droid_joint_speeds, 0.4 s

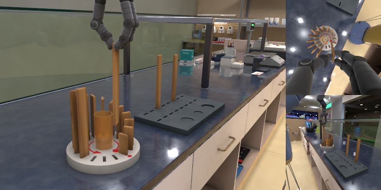R joints 135 -7 -110 89 -65 47 -3, 631 275 363, -5 -1 -100, -98 -19 5, 2, tips 0 -13 176, 15 11 178, -15 11 178. Torso joints 614. Base. Camera 222 863 423, 46 -84 -28, -87 -49 2

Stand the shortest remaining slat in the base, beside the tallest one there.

[-0.16, -0.30, -0.15, -0.33, 0.08, -0.03, -0.20, 1.00, 0.000, 0.000, 0.000, 0.000, 0.000, 0.000, 0.000, 0.000, 0.000, 0.001, 0.000, 0.000, 0.000]
